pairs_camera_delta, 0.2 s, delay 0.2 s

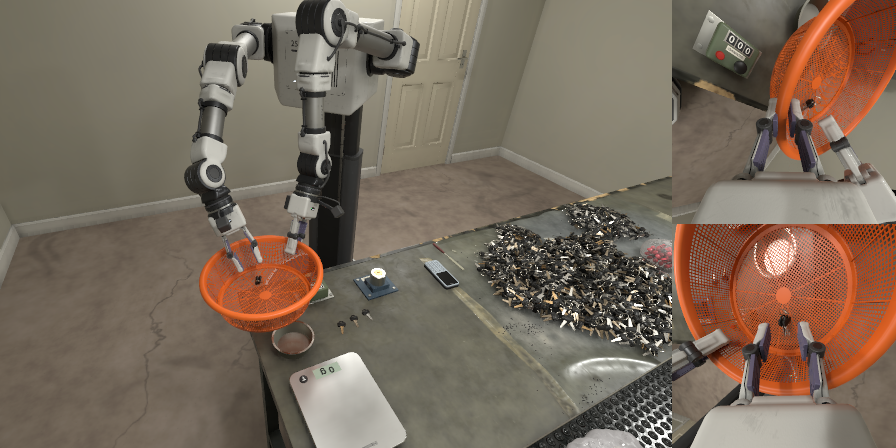R -210 87 882, 37 88 29, -89 43 -17, 36. L -109 61 938, -25 96 9, -37 -1 -93, 11. Camera 727, 5 -84 -54

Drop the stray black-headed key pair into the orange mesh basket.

R: position x=-3 y=-9 z=-3 rotation rx=+0.1 ry=+0.0 rz=+0.0 grip=+3 | L: position x=+0 y=-1 z=+0 rotation rx=-0.2 ry=-0.1 rz=+0.1 grip=-11
